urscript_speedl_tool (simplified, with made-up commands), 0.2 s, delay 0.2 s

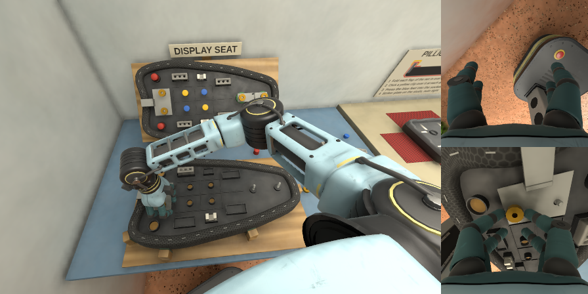R -174 562 228, 8 100 -1, 11 0 99, 29, tips 19 -22 131, 19 23 131, -19 20 131, -19 -20 131. L -284 967 -219, 0 100 0, 54 0 84, 112, tips 19 66 131, 19 -66 131, -19 -66 131, -19 66 131. Base. Head -29 50. Camera 1452, 0 77 64, 100 0 0

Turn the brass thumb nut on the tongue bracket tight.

right: speedl(in_tool([0.006, -0.036, -0.005, 0.15, -0.01, 1.87]), a=5)
right: rq_move(239)
right: set_thumb([0.000, 0.040, -0.019])
right: set_index([0.000, -0.064, -0.023])
right: set_middle([0.000, -0.070, -0.029])
right: set_ring([0.000, 0.068, -0.025])
left: speedl(in_tool([0.000, 0.000, 0.000, 0.00, 0.00, 0.00]), a=5)
left: rq_move(0)
left: set_thumb([0.000, 0.000, 0.000])
left: set_index([0.000, 0.000, 0.000])
left: set_middle([0.000, 0.000, 0.000])
left: set_ring([0.000, 0.000, 0.000])
set_base([0.000, 0.000, 0.00])
set_head([0.00, 0.00])
